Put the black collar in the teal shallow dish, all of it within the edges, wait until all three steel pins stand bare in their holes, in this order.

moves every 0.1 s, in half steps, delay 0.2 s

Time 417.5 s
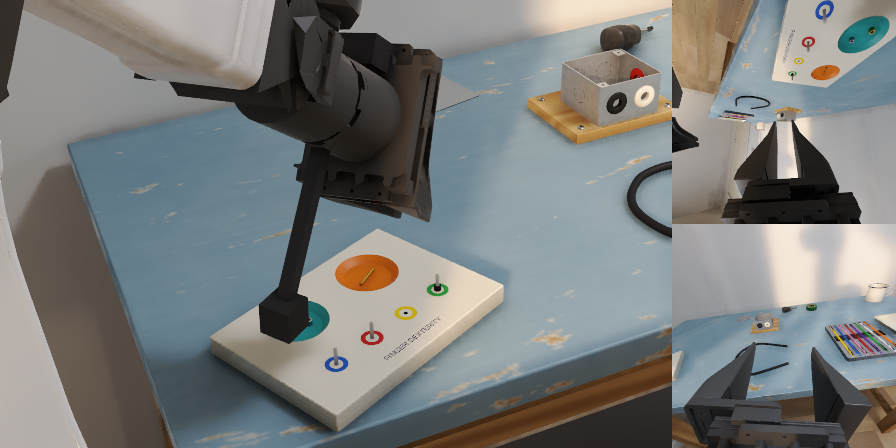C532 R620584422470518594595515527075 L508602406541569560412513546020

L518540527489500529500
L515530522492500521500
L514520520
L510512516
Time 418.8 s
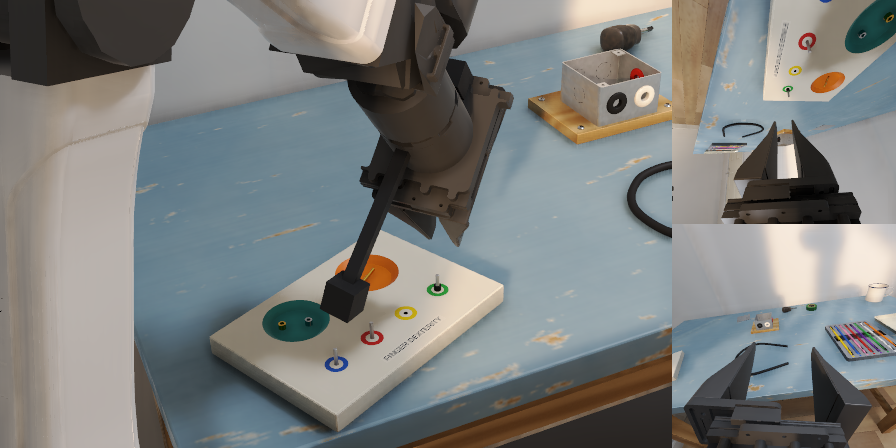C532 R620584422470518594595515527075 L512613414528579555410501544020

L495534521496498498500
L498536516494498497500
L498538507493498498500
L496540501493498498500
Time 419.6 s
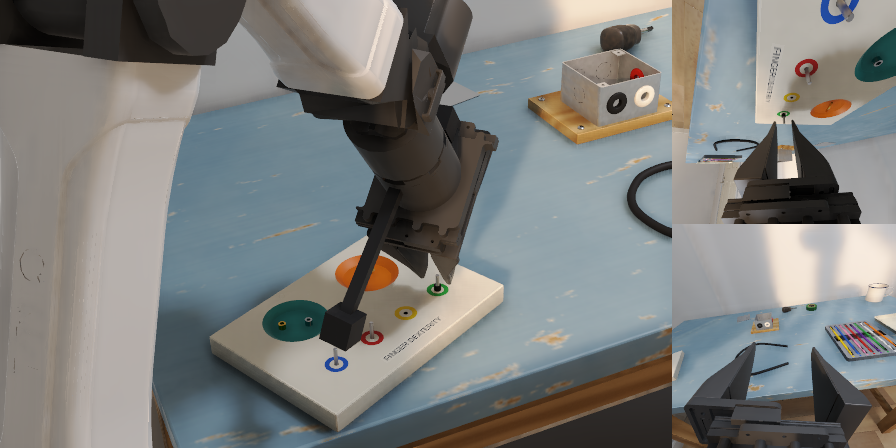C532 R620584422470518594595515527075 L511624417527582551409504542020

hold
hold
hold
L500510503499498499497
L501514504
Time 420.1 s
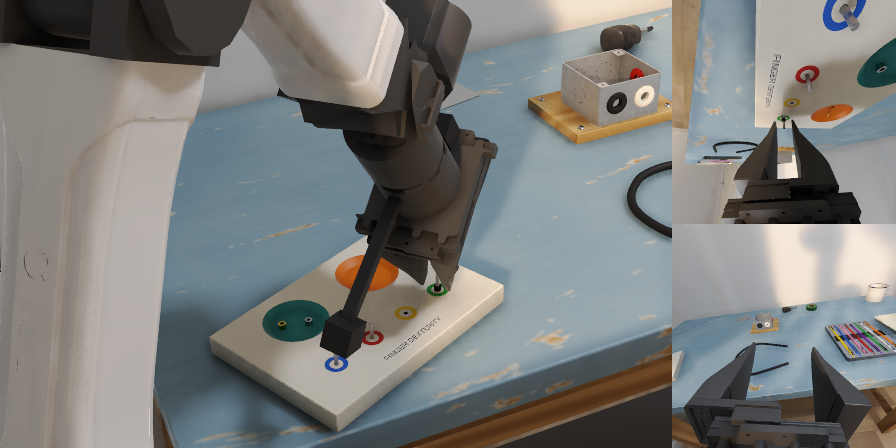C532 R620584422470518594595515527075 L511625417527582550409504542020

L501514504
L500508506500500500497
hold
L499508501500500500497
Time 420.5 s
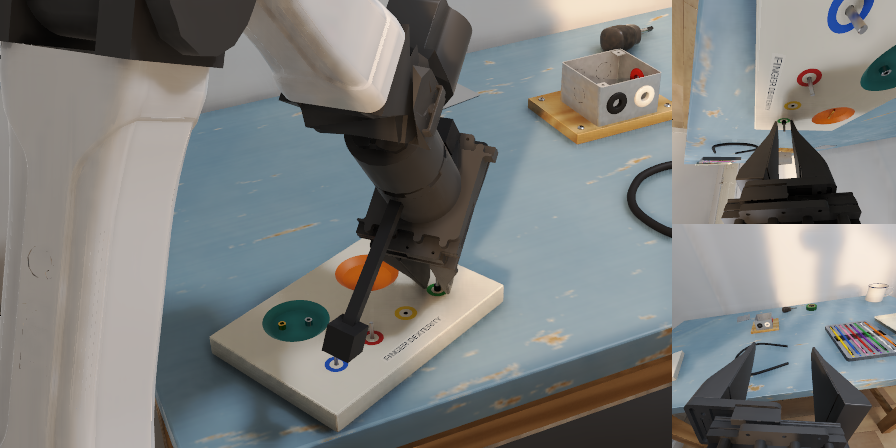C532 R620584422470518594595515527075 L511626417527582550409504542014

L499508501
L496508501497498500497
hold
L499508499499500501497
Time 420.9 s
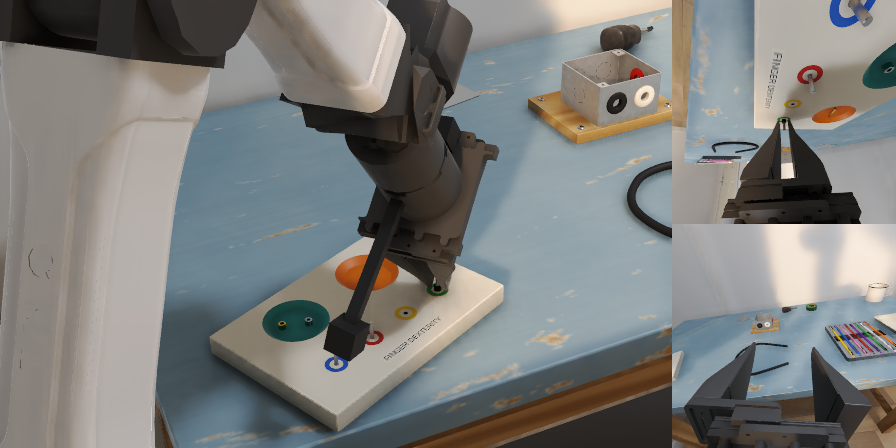C532 R620584422470518594595515527075 L511626418528582551409505542006

hold
hold
hold
hold
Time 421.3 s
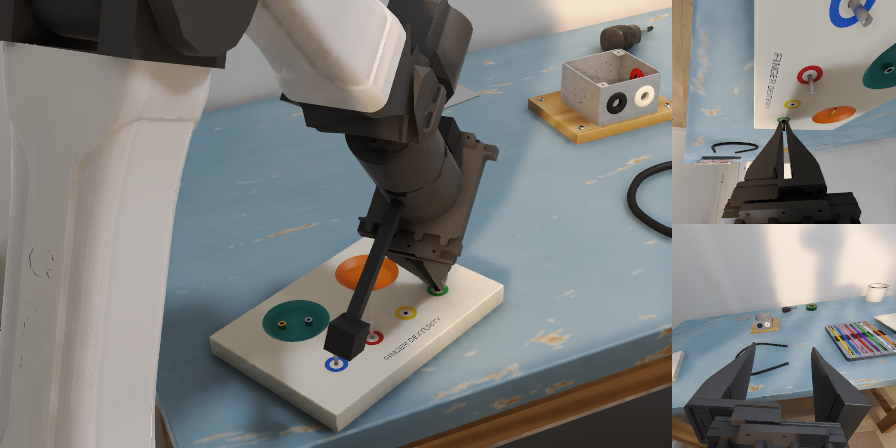C532 R620584422470518594595515527075 L511626418527582551409504542005

L497508500497500500508
hold
hold
hold
hold
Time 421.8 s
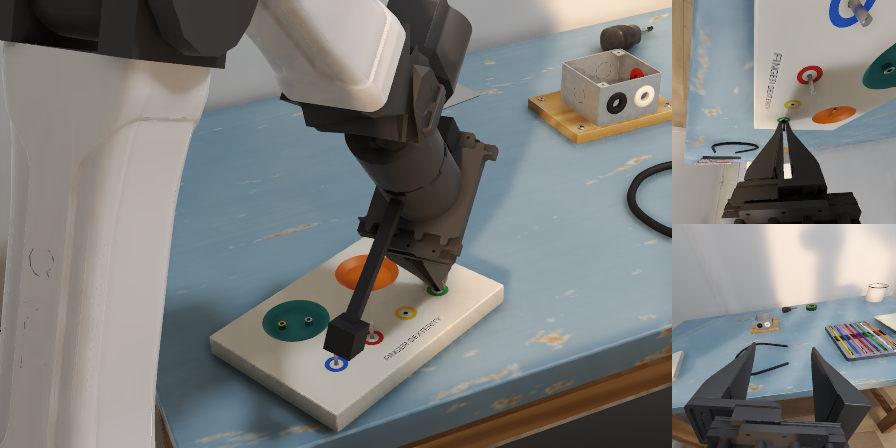C532 R620584422470518594595515527075 L511626418528582551409505542005

L499492501500500500508
L498480504
L497472506501500499500
L498468504
L500462503
L497458503503500500500
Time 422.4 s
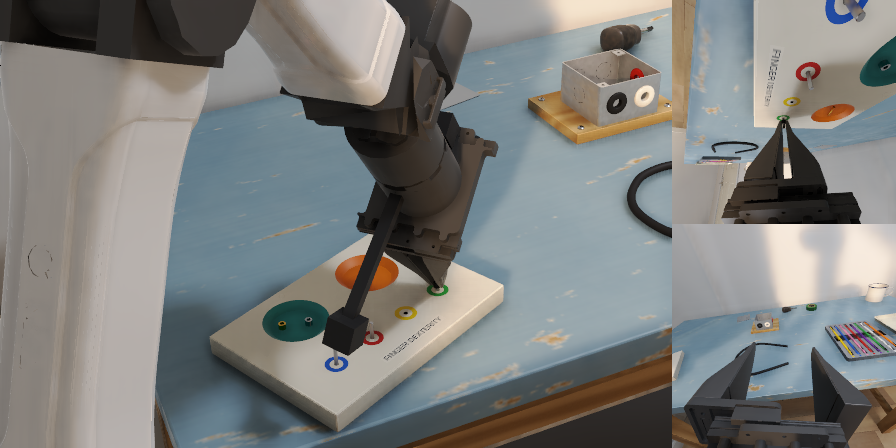C532 R620584422470518594595515527075 L511624418528582550409505542005

L482460498501494501500
L463466494500490503500
L445474492499488501500
L432480490499488501500
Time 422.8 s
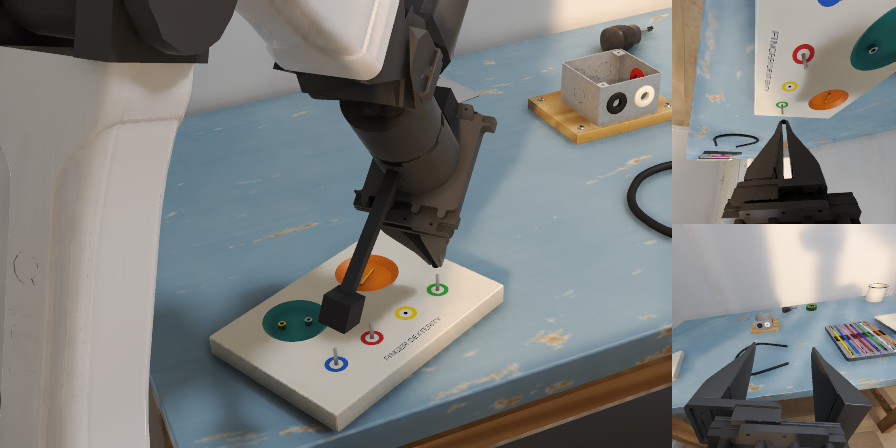C532 R620584422470518594595515527075 L510618417527582551409504541005

L424486490500488500500
L422490491503488500500
L420500488503488500500
L421510484501488501500
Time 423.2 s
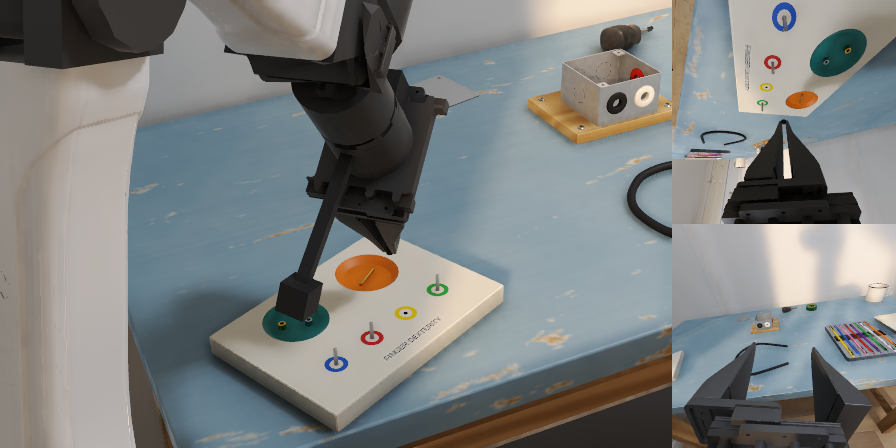C532 R620584422470518594595515527075 L498615417523582553406504534005

L428526483499488501500
L438536484497488500500
L456536489499486501500
L472530497500486500500
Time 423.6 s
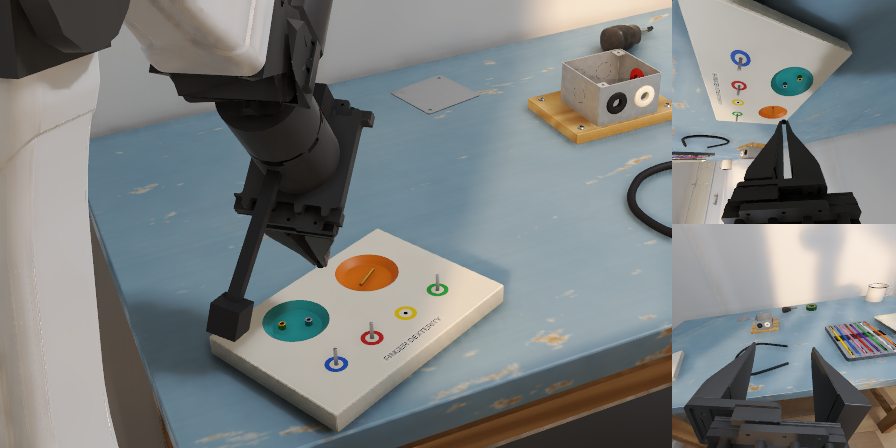C532 R620584422470518594595515527075 L485618414518582554404503527005

L486526500500490500500
L490526498
L494522494
L496516496499498501500
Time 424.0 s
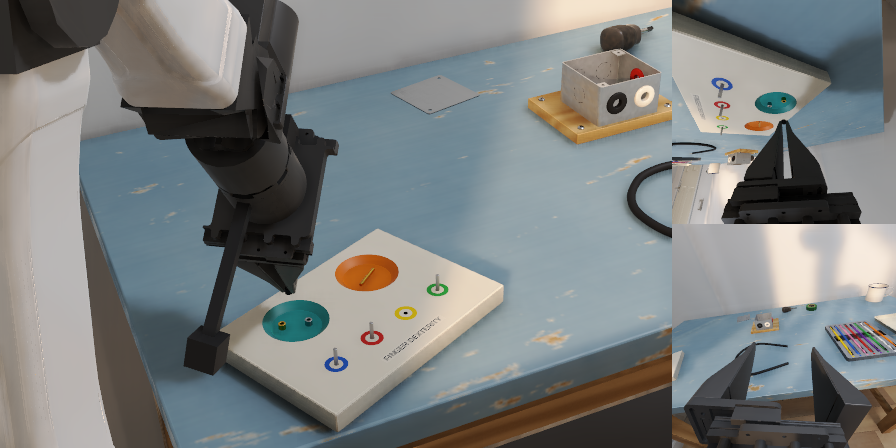C532 R620584422470518594595515527075 L481622413514582555402503521005

hold
hold
hold
L500512497500498497500
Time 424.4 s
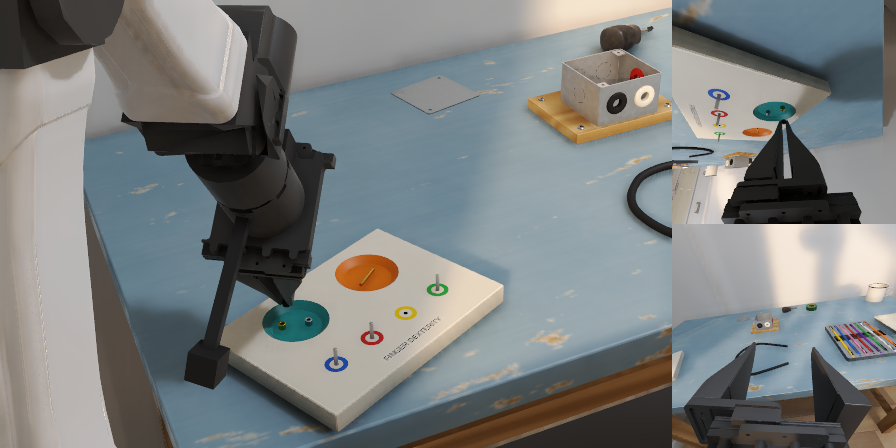C532 R620584422470518594595515527075 L481624413514582555402503520005

L503518494
L503522494500498497500
L500520497500498497500
L503516500
L501512499
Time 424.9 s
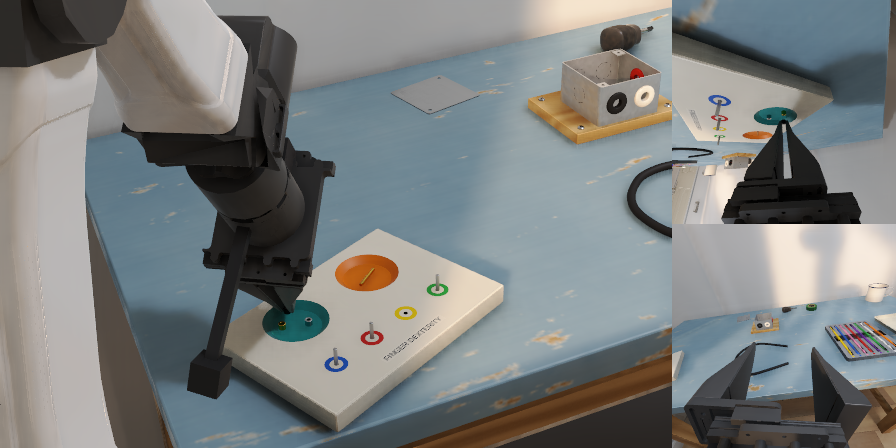C532 R620584422470518594595515527075 L481626412514582555402504519005

hold
L502508496
hold
hold
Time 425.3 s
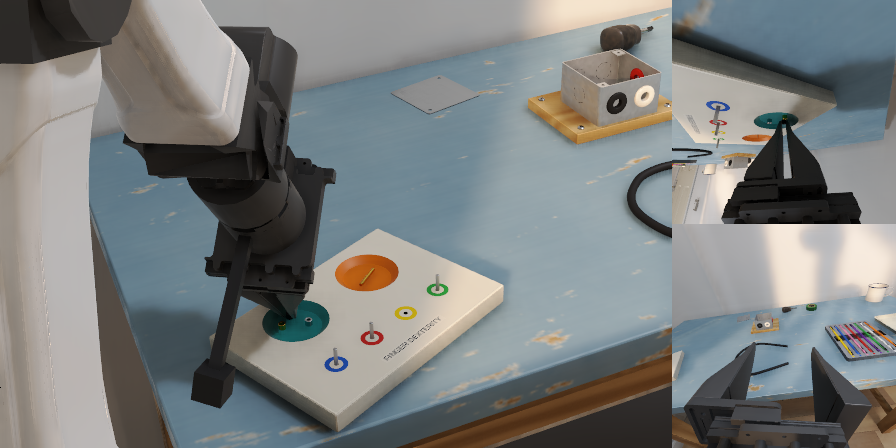C532 R620584422470518594595515527075 L482627413515581556402504520005

L499508496497500500510
L500508494497500500507
hold
hold
L500500497499500499500
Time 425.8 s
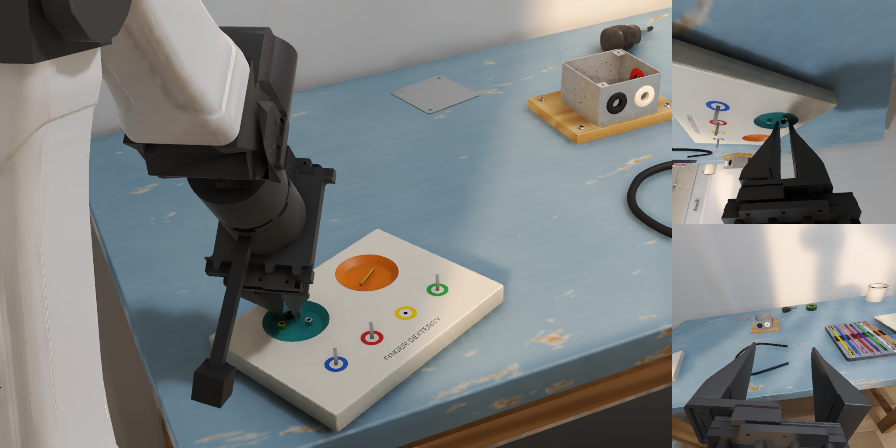C532 R620584422470518594595515527075 L481627413515581556402504519012

L500484500
L501466501500500500500
L500448503501500499500
L496434501504500499508
L496428490
L492430477501502501513
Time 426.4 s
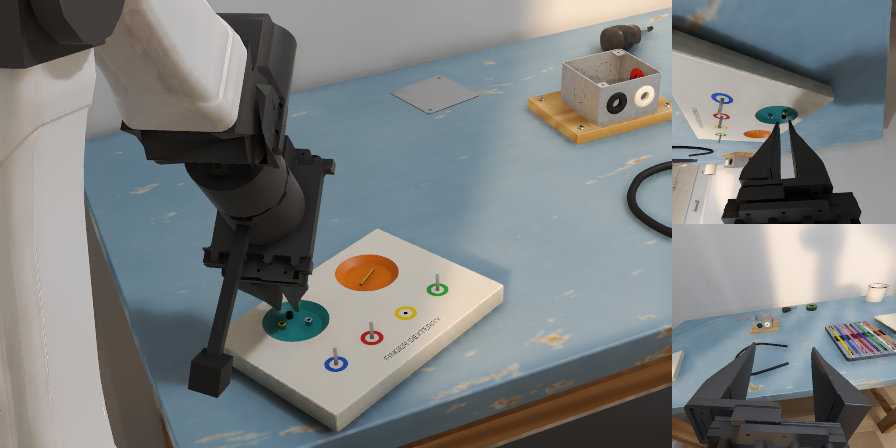C532 R620584422470518594595515527075 L481622413515582555402505519012

L490436463499502501500
L490442455497500500506
L488442450
L490450452499500499507
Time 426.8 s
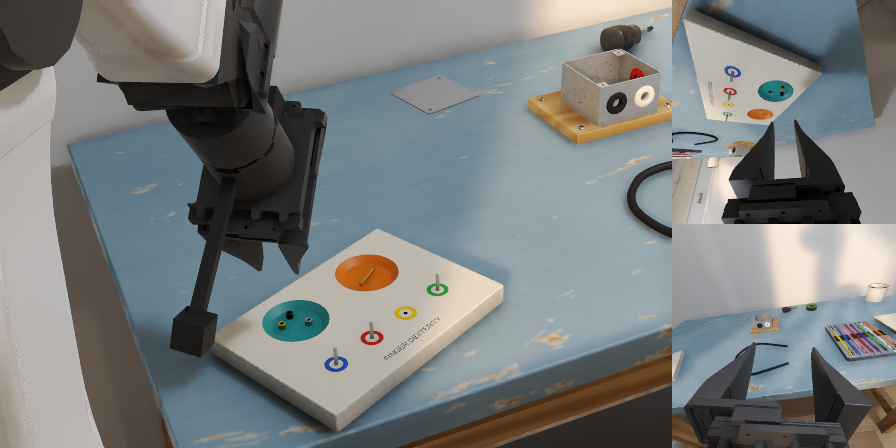C532 R620584422470518594595515527075 L480611408515582556402504520033

L491464459
L495480472
L498492483
L499496490
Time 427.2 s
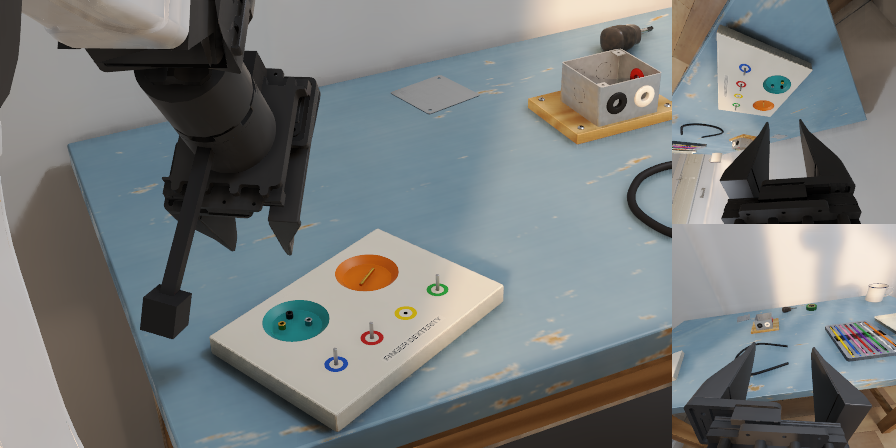C532 R620584422470518594595515527075 L478603402515582556402505520040

hold
L499500496500500500500
L499500496
hold
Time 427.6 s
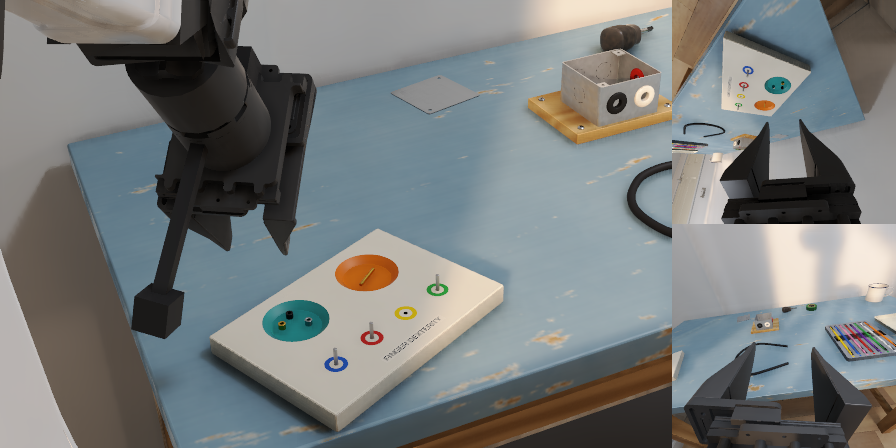C532 R620584422470518594595515527075 L478602400515582555402504520040

hold
hold
hold
hold
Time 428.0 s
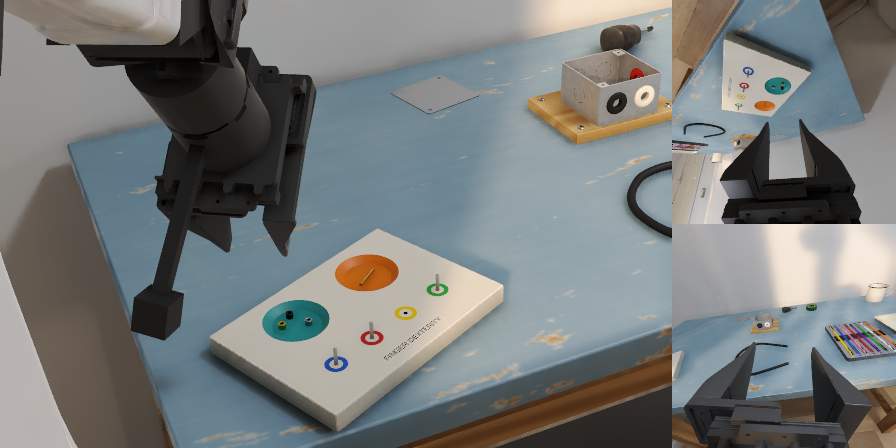C532 R620584422470518594595515527075 L478603400515582555402505520040

hold
hold
hold
hold
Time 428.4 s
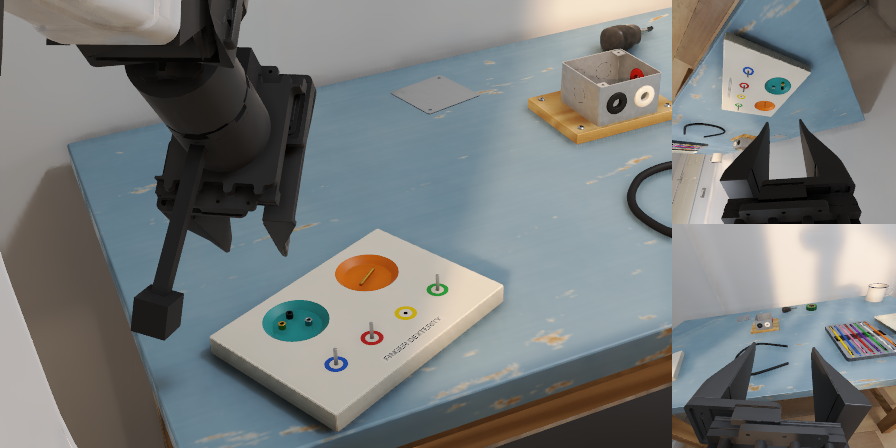C532 R620584422470518594595515527075 L478603400515582555402505520040

done
